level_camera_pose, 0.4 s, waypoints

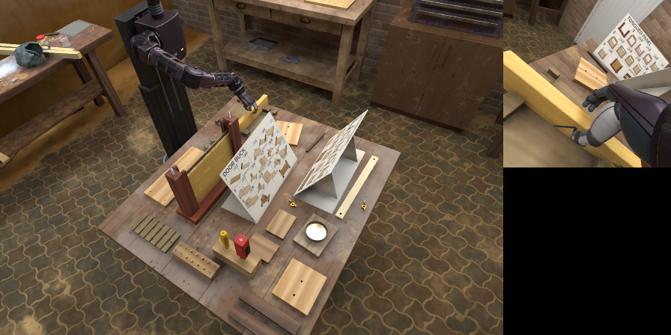R -97 1155 1381, 0 100 0, 83 0 -56, 45, tips 13 11 104, 20 68 105, 5 68 105, -8 34 56, -18 33 50. Base. Camera 1232, -6 77 64, 100 8 0
R476789595500600500583500444045t500500500i500500500m500500500r500500500l500500500 B500500500

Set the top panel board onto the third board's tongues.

R476794595500600499583500444044
